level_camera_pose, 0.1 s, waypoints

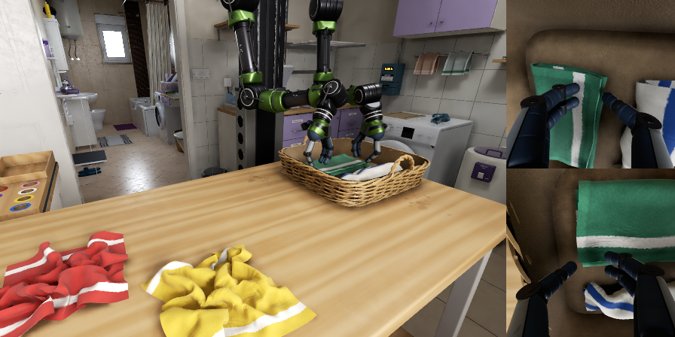R 229 310 868, 6 100 3, 81 -7 58, 40, tips 0 -29 145, 12 28 147, -12 28 147. L 433 326 976, -10 98 18, 48 20 -85, 32, tips 0 25 146, 12 -24 147, -12 -24 147. Base. Camera 1263, 0 36 93, 100 0 0
R557578467506600503581493558040t500500500i500500500m500500500 L608581494490598518548520415032t500500500i500500500m500500500 B500500500

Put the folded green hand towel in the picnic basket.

R557581467508600504587491549040t500499500 L608582494490598518548521415033i500499500
